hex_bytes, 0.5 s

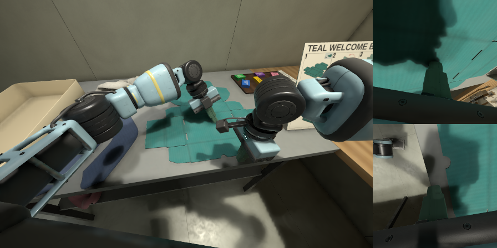R 167 349 180, 0 100 -5, -16 5 99, 0. L 116 367 362, 51 82 -26, 85 -44 30, 0. Base. Head 7 48. Camera 1185, 0 74 67, 100 0 0

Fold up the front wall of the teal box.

7F7815807800800800FF0800800800800800800FF080080080091A7F8
